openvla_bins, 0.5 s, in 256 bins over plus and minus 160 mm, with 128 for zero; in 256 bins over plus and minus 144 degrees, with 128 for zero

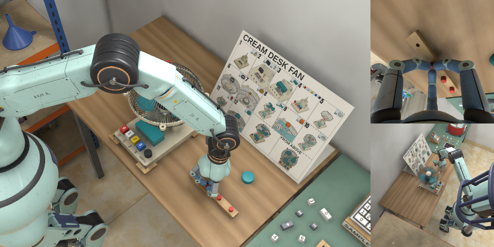R 69 192 1268, -14 66 74, 92 36 -14, 8, tips 0 -12 133, 10 6 134, -11 6 133. Base. Camera 1168, 0 -58 -81

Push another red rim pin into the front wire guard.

128 120 117 128 129 129 0 128 131 126 124 125 125 131 126 125 128 128 128
